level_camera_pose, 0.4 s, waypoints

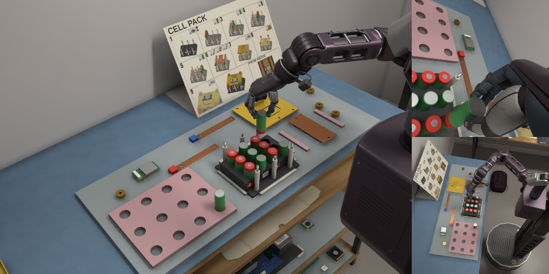R 114 669 879, -1 100 0, -100 -1 8, 19, tips 12 23 104, 20 55 106, 5 54 105, -8 35 48, -18 34 44. Base. Camera 1708, -3 65 76, 100 4 0
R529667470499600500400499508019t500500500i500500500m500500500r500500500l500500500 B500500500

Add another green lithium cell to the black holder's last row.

R538681473500600500400500508004t502516496i498489497m500495498
